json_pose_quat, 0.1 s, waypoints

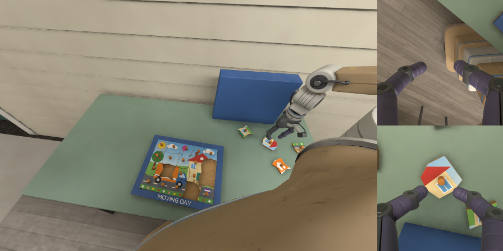R 200 -577 64, 0 0 -100, 41 91 0, 32, tips 0 -24 146, 0 24 147. L 319 287 327, 0 -1 -100, -4 -100 1, 35, tips 0 26 146, 0 -26 146. Base. Head -31 52. Camera 84 -41 628, 53 -32 -78, -52 -85 0
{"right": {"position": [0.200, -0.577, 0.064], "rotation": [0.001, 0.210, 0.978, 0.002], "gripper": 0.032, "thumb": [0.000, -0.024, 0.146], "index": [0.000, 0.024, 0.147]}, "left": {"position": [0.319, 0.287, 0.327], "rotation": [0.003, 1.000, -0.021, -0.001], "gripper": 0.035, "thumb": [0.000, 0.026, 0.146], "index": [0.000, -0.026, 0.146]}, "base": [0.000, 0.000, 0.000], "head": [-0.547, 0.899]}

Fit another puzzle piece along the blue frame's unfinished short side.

{"right": {"position": [0.201, -0.576, 0.032], "rotation": [0.001, 0.207, 0.978, 0.001], "gripper": 0.019, "thumb": [0.000, -0.017, 0.146], "index": [0.000, 0.017, 0.147]}, "left": {"position": [0.319, 0.288, 0.327], "gripper": 0.036, "thumb": [0.000, 0.027, 0.146]}, "head": [-0.543, 0.899]}
